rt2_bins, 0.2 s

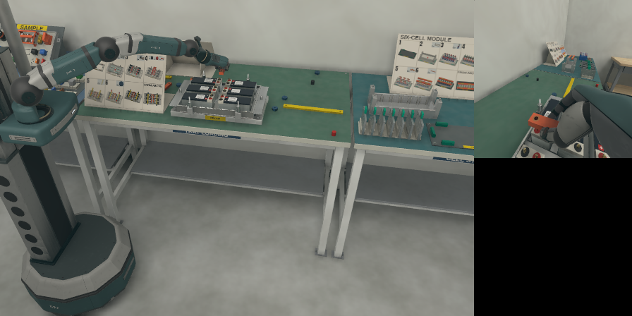R 699 563 1031, 0 60 -80, 100 1 0, 8, tips 16 30 124, 15 61 125, 7 45 64. Base. Camera 1114 -1217 1947, -15 76 -63, 98 18 -1

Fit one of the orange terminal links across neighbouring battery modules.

0 132 124 119 128 128 126 255 128 128 128 128 128 128 128 128 128 128 128 128
